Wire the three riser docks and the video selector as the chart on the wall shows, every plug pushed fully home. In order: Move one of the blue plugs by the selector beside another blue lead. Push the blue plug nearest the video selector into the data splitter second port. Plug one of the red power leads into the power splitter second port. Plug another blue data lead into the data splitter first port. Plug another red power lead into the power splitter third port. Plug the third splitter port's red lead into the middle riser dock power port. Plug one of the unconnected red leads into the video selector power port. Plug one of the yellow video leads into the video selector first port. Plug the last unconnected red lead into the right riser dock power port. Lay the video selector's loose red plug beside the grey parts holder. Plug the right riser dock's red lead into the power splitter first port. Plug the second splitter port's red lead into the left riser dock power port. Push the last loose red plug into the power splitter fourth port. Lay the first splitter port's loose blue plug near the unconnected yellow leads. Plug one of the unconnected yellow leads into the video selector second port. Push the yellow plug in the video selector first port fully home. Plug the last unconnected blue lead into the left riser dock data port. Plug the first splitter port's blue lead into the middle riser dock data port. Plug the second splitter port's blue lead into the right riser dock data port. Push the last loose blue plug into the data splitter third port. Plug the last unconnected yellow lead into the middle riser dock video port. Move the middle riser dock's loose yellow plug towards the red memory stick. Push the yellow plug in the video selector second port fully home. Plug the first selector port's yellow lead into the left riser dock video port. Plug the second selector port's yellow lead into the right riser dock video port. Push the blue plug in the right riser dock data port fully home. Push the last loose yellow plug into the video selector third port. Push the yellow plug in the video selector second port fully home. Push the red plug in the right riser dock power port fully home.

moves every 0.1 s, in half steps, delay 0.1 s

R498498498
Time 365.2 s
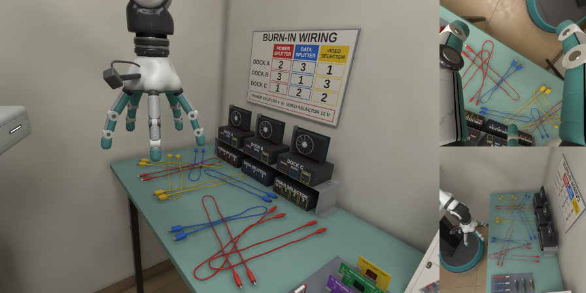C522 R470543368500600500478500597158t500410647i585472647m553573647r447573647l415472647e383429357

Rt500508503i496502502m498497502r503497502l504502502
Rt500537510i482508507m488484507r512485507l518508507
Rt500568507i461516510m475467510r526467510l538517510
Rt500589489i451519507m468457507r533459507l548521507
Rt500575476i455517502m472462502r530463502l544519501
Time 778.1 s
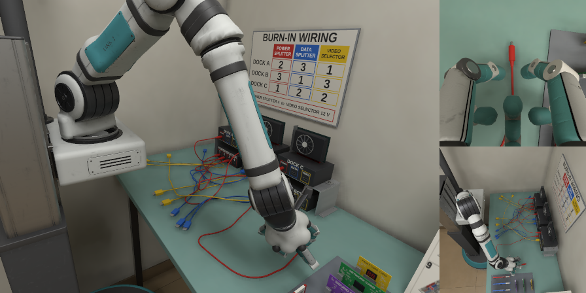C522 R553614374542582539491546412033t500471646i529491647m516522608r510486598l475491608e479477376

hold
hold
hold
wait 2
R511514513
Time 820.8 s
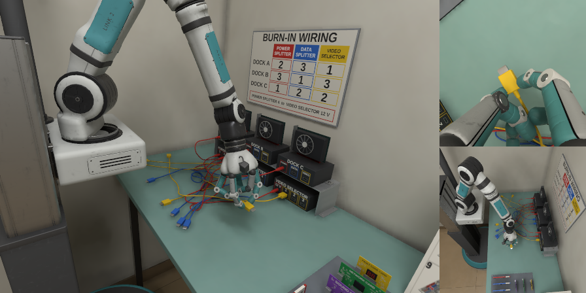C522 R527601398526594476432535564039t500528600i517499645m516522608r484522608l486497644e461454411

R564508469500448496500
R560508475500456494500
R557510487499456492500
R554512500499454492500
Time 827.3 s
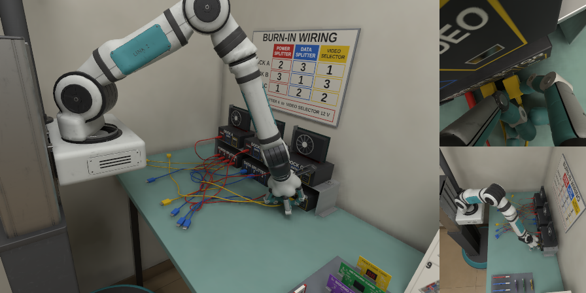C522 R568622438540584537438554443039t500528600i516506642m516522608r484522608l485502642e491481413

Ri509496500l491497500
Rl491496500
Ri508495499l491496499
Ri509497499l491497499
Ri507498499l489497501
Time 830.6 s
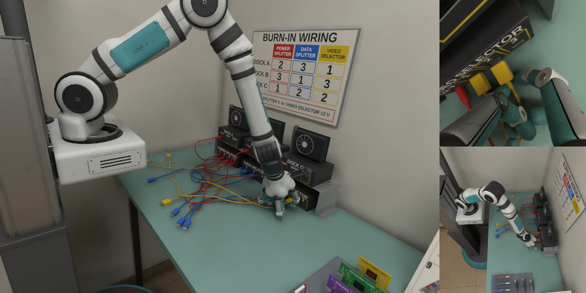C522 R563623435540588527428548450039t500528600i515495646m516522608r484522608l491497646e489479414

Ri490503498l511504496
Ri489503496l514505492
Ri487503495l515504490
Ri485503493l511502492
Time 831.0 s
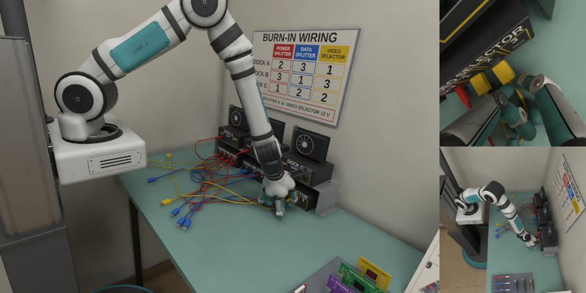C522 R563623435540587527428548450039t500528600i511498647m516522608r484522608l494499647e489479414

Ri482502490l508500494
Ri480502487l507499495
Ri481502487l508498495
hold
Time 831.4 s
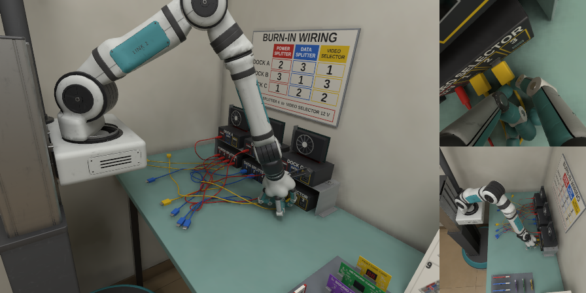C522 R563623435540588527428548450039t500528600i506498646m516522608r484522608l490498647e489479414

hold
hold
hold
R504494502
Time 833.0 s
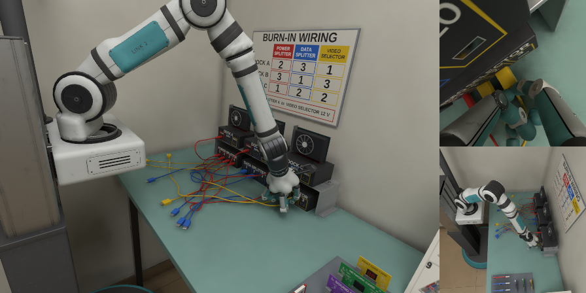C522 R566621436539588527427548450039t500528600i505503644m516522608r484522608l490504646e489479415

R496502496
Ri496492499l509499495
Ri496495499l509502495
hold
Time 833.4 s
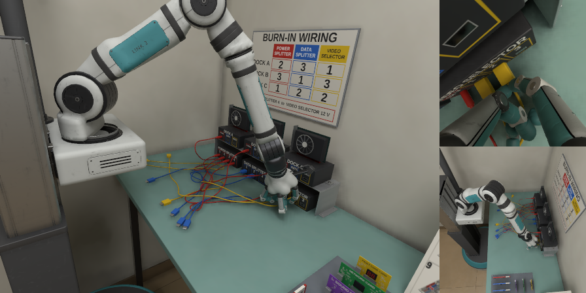C522 R565621435540588527428548450039t500528600i505498645m516522608r484522608l491499647e489478414

Ri509497501l492497501
Rl491496501
Ri509496501l492495501
Ri508494500l492494500
Ri508492500l492492500
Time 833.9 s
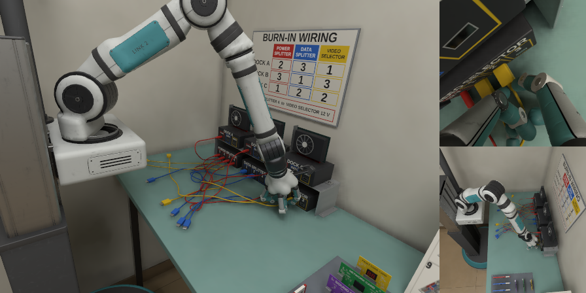C522 R565621436540588527428548450039t500528600i511498644m516522608r484522608l486499645e489478414

Ri507491500l493491500
Ri512492503l490493502
Ri507499503l495499502
Ri503503503l500502501
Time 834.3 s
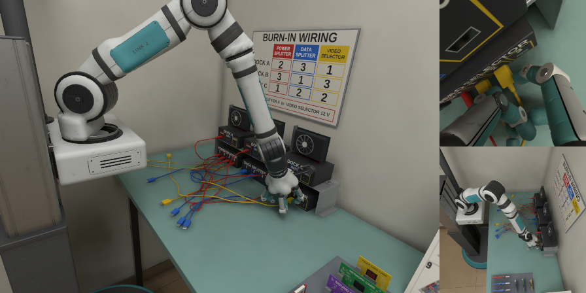C522 R566621436540588527428548450039t500528600i521488645m516522608r484522608l476490646e489478414

Ri499504501l504506501
Ri498503500l505506500
Rl503502500
Rl501499499
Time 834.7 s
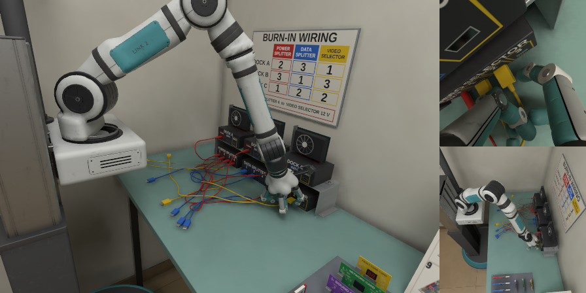C522 R566621436540587527428548450039t500528600i522492647m516522608r484522608l479495647e489478414

R498496498
R496488494l499498500
R493480493l499499500
R487472491
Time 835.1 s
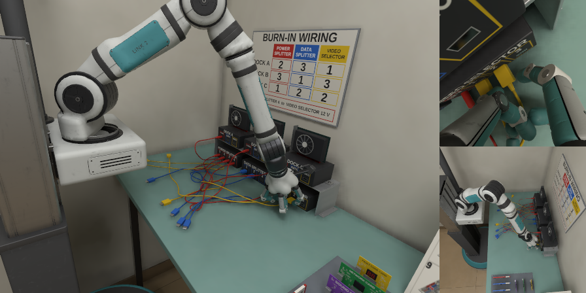C522 R565620435540587527428548450039t500528600i522493647m516522608r484522608l479493646e488477414

R483470489
R489482493
R496494496
hold
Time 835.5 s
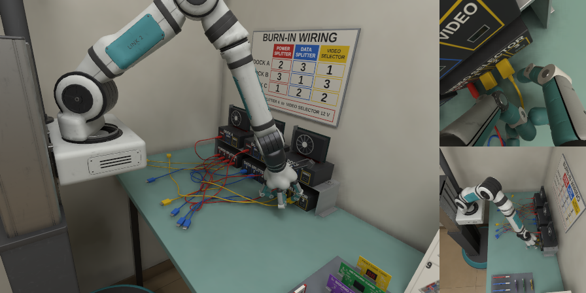C522 R563615434540587527428549450039t500528600i522493647m516522608r484522608l479493646e485474413

hold
R491502513504500496500
R484508525505500492500
R480512530507500489500
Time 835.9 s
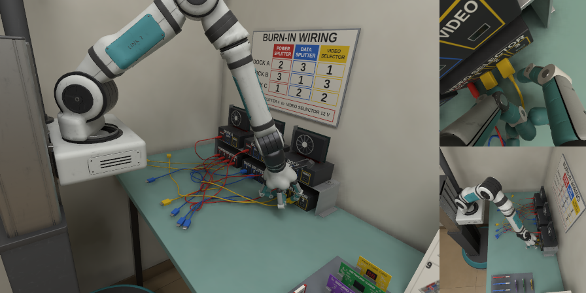C522 R562616435542586529429551451039t500528600i522493647m516522608r484522608l479493646e485474414

R477514534509498487500
R478514532509500485500
R487518519
R496520506502500496500
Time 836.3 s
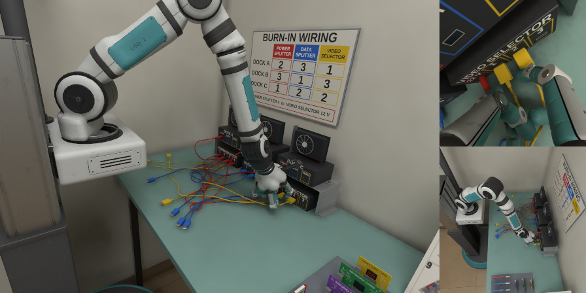C522 R558619442549580534434559454039t500528600i522493647m516522608r484522608l479493646e487476417

R502516502
R502510500
R500504500
hold
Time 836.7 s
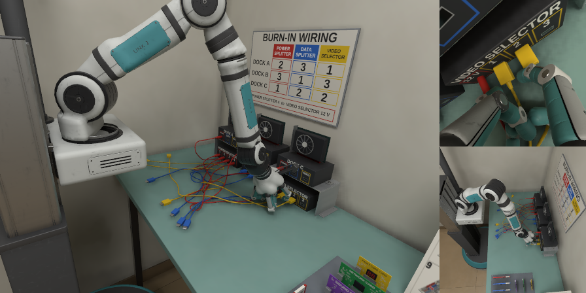C522 R559623443550580534435560454039t500528600i521493647m516522608r484522608l479493646e489479417

hold
Ri491503500l509503500
hold
Ri491503500l509503500
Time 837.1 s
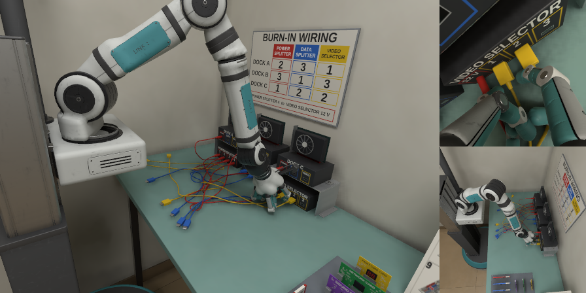C522 R559623443550580534434560454039t500528600i516495647m516522608r484522608l484495647e489479417

Ri489504497l511504497
Ri490503497l511503497
Ri487504495l512503496
Ri485503493l514502494
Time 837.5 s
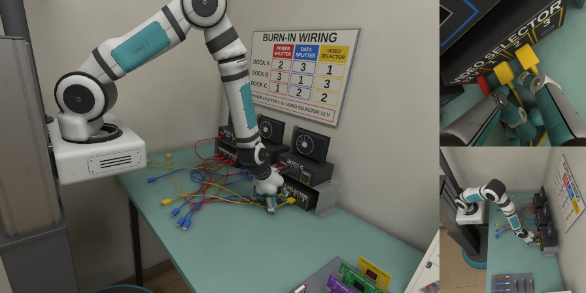C522 R559623443550580534435560454039t500528600i512497648m516522608r484522608l487497649e489478417

Ri485503492
hold
hold
R502498500
R504498502
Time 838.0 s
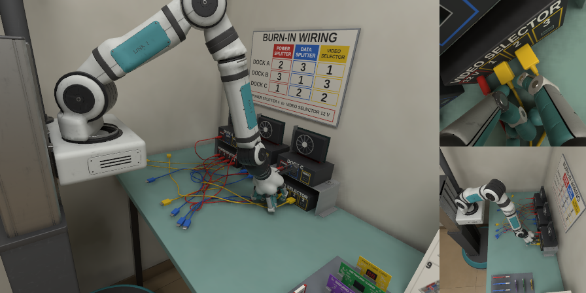C522 R559623443550580534435560454039t500528600i511497648m516522608r484522608l487497649e489478417

R506496504
R508496505
R510494505
R512494505
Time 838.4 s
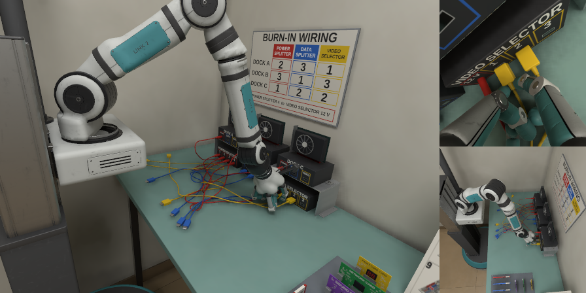C522 R559622443549580534434560454039t500528600i511500648m516522608r484522608l487500649e489478417

R515494507
R515494507
Ri487496493l514495494
Ri487495494
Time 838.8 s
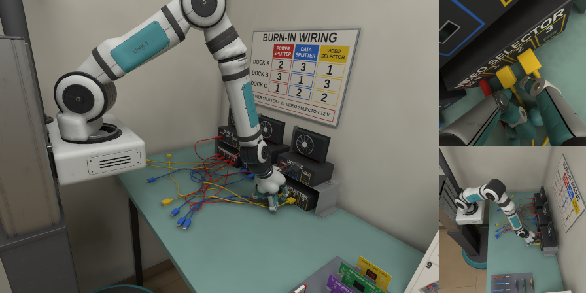C522 R560622444549580534434560454039t500528600i511504647m516522608r484522608l486504648e489479418

Rl514493495
hold
R510494505
R512492505
R512490505
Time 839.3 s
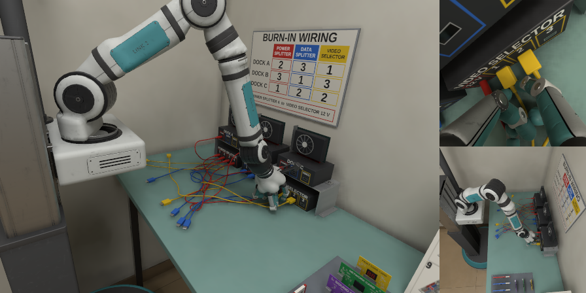C522 R560622444549580534434560454039t500528600i511504647m516522608r484522608l487504648e489478418

R514490505
R514490505
hold
hold
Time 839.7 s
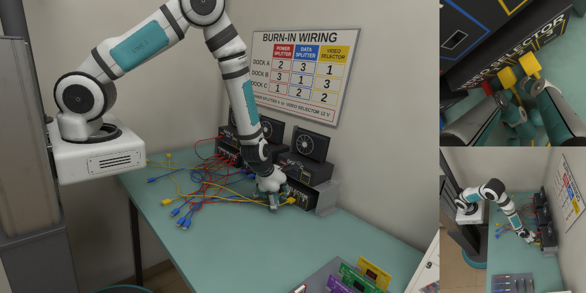C522 R561621444549580534434559454039t500528600i511504647m516522608r484522608l486505648e488478418

R513496507
R515498509
hold
hold
R508500503
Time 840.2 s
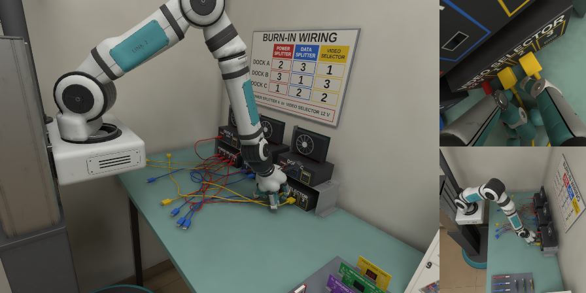C522 R561621444549580534434560454039t500528600i511504647m516522608r484522608l486505648e488478418

R502504500
R498506496
R496508494
R498506496
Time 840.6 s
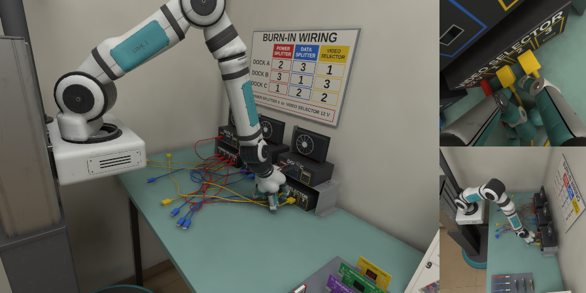C522 R560621443549580534434560454039t500528600i511500648m516522608r484522608l487501649e489478417

hold
hold
Ri505498500l499499500
Ri509497501
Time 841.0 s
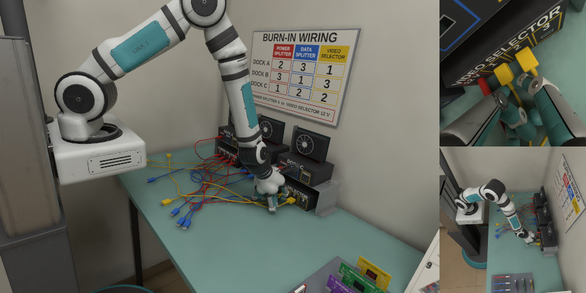C522 R559622443550580534435560454039t500528600i511498648m516522608r484522608l486499650e489478417

Ri509497501l499499499
Rl499498499
R500498500i501500500l500496500
Ri498500501l500496501
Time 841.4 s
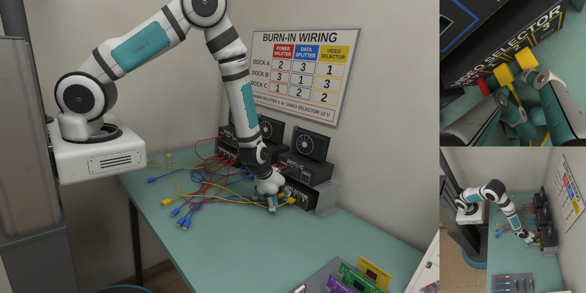C522 R559622443550580534434560454039t500528600i517496648m516522608r484522608l485499648e489478417

Ri496500501l501496502
Ri493501500l502496502
Ri498501500l503496501
Ri500500499l502495501
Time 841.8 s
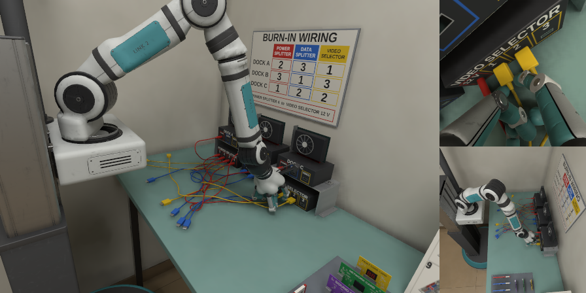C522 R559622443550580534434560454039t500528600i513496649m516522608r484522608l486499650e489478417

Ri503500498l502495500
Ri502500499l501494499
R502494498l500494499
R497478482i500500501l498493499
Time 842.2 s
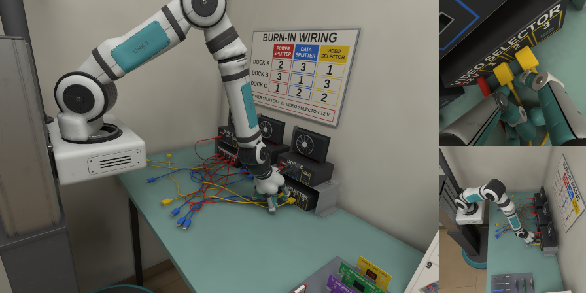C522 R559622443549580534434560454039t500528600i515497647m516522608r484522608l486498649e489478417

R489458463
R477442434l502498498
R465436414500504502500i500499500l502503498
R446432424496518506500i501499499l499503499
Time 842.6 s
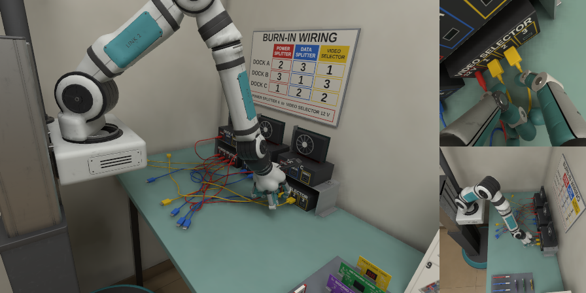C522 R555611430550580533434560455039t500528600i515496648m516522608r484522608l485494648e480469409

R429430445493532513500i502498499l498501499
R426436474495548518500l498500499
R433446495498556522500
R452464506499544516500
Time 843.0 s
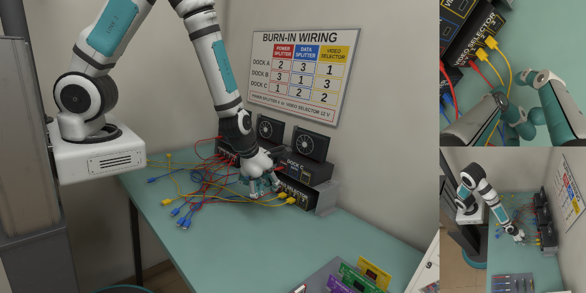C522 R540598422547587515416550479039t500528600i517495647m516522608r484522608l484495647e461454411

R473480508499528508500i501500499
R479490510499520508500
R481490512501518508500
R481488512500518506500
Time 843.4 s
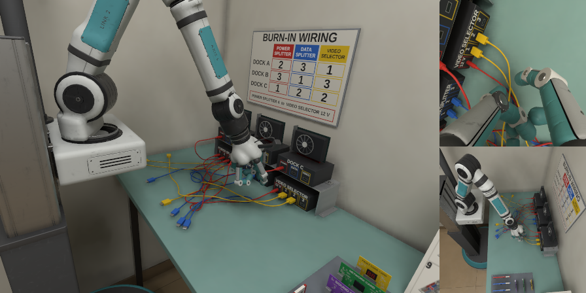C522 R535594424544589507411545494039t500528600i517495646m516522608r484522608l483495647e454451413

R481488512500518504500
R470484522498528504500
R457478536496544506500
R448472548496556504500
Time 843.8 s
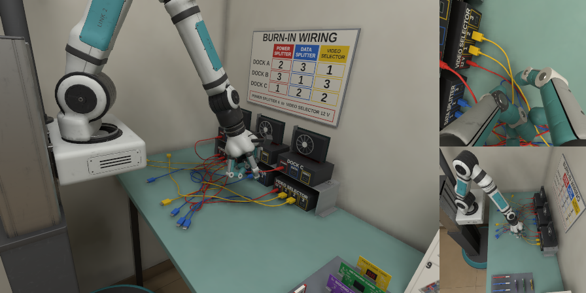C522 R528591429541591496410541514039t500528600i518495646m516522608r484522608l483495647e448449417

R446472552496554500500
R448476552496554502500
R448480554500558504500
R446482558504558506500
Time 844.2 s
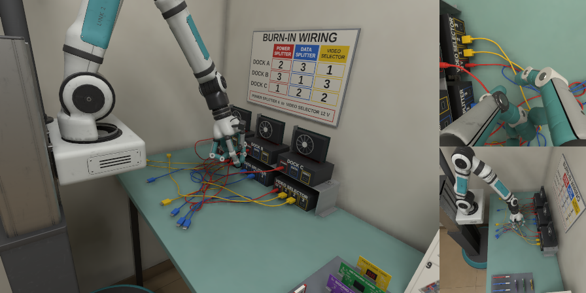C522 R517585440534591478423541549039t500528600i518495646m516522608r484522608l483495647e441448422

R444482559504558506500
R445484561504558506500
R443486565504558504500
R439490567506558504500
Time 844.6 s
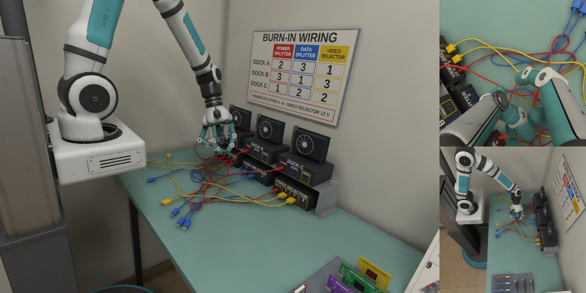C522 R504582454521593468451538578039t500528600i518495646m516522608r484522608l483495647e440449428

R435492569506560504500
R433492571506560504500
R430494576506558504500
R424496578504556504500l499499500
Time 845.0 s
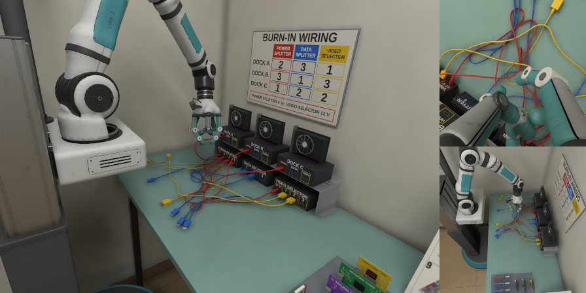C522 R489580470505594466489534593039t500528600i518495646m516522608r484522608l483495647e440450435

R418496581500554504500
R414496583498548502500
R412498581496542502500
R418500575494534504500
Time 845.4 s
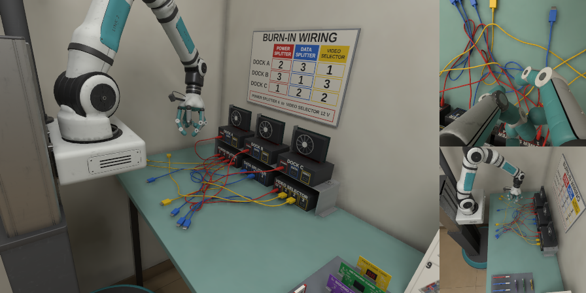C522 R470579488493593464523537590039t500528600i518495646m516522608r484522608l483494647e438453444

R425502568493526507500
R440502553494520504500
R457500538498514504500
R476498520500508504500
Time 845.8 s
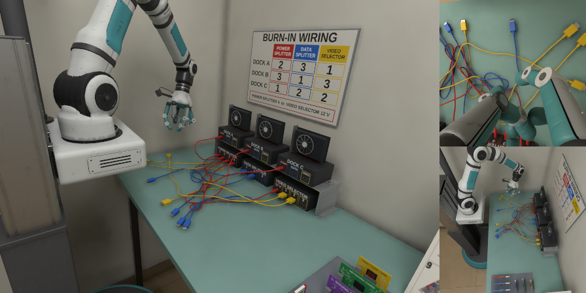C522 R457579501485591461535542584039t500528600i518495646m516522608r484522608l482494647e437457452

hold
hold
hold
hold
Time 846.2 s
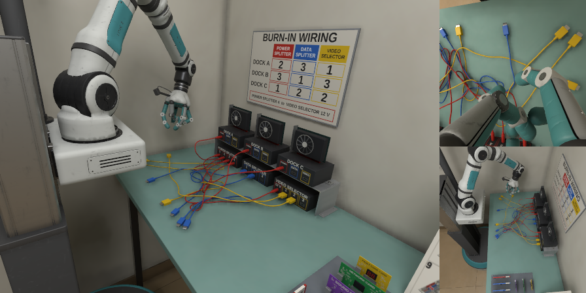C522 R456579502483591461536542583039t500528600i518495646m516522608r484522608l482494647e437458453

hold
R502500498
hold
R500498496
hold
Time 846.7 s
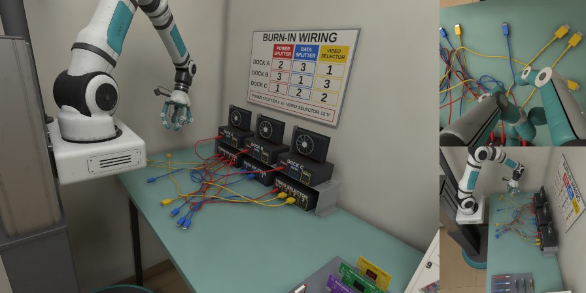C522 R456580502483591461536542583039t500528600i518495646m516522608r484522608l482494647e437458453

hold
B500499500
B498494500
B496485500
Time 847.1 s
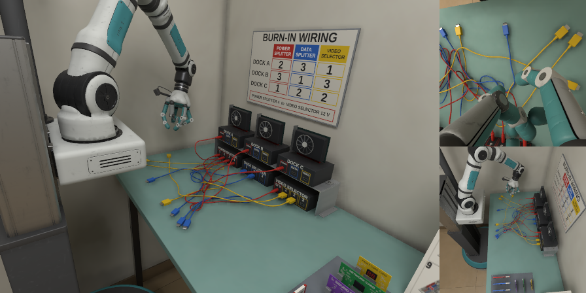C522 R456580501483591461536542583039t500528600i518495646m516522608r484522608l482494647e437458452

B493474500
B491465500
B489457500
B487451501
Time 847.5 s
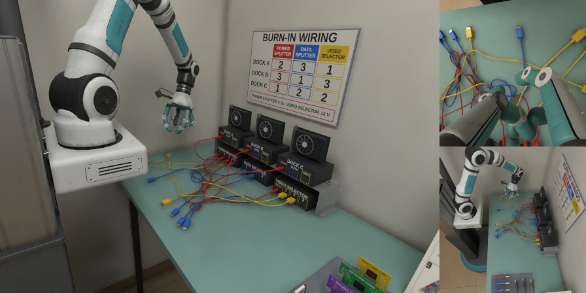C522 R462579486483591461536542583039t500528600i518495646m516522608r484522608l482494647e443457437

B485445501
B484441500
B484438500
B484436500
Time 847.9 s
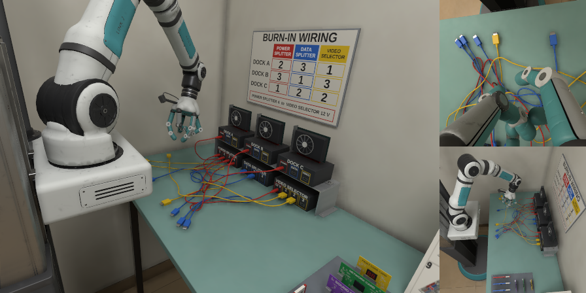C522 R471579462483591461536542583039t500528600i518495646m516522608r484522608l482494647e451458413

B483436500
B483438500
B485442501
B486446501
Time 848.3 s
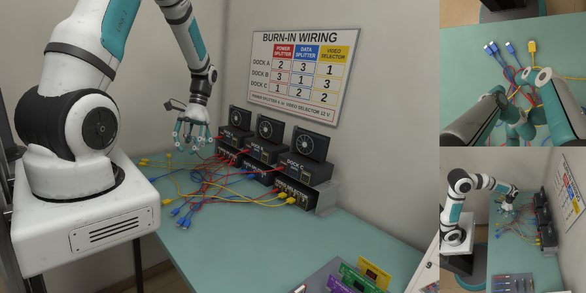C522 R480579435483591461535542584039t500528600i518495646m516522608r484522608l482494647e461458387

B487452500
B489459500
B492468500
B494477500
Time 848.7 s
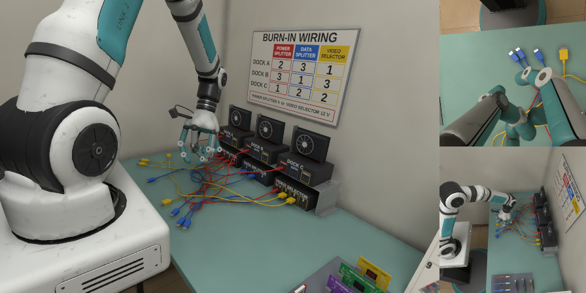C522 R487579417483591461535542584039t500528600i518495646m516522608r484522608l482494647e468458369

B496486500
hold
hold
hold
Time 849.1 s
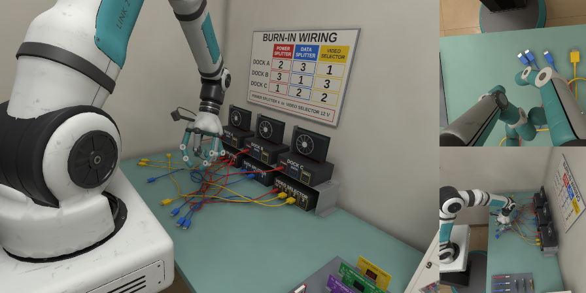C522 R488580414483591461535542583039t500528600i518495646m516522608r484522608l482494647e469458365

hold
hold
hold
hold
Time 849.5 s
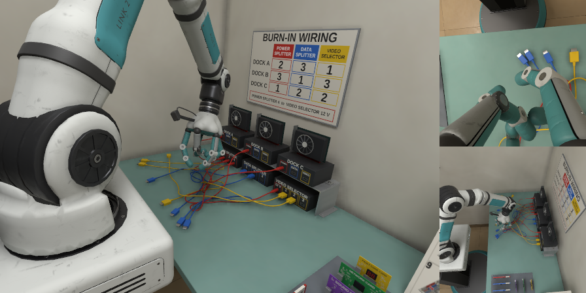C522 R488580414483591461535542583039t500528600i518495646m516522608r484522608l482494647e469458365

hold
R500500498
R500510496e500512502
R500526496e500528500
R500540498e500542502
R500548498e500546506
